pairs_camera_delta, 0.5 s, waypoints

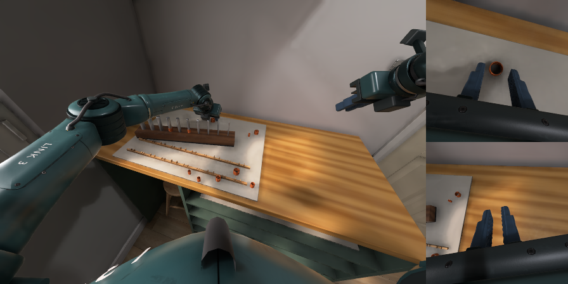R 361 -97 385, 2 14 99, 100 1 -2, 15. L -4 -120 700, 20 20 96, 95 21 -24, 38. Base. Head 1 42. Camera 418, 0 -74 -67

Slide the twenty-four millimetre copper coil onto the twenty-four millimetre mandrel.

R: position x=+0 y=+0 z=+0 | L: position x=+3 y=+5 z=+17 rotation rx=+0.1 ry=+0.0 rz=+0.0 | base forward=+0 left=+0 turn_left=+0.0
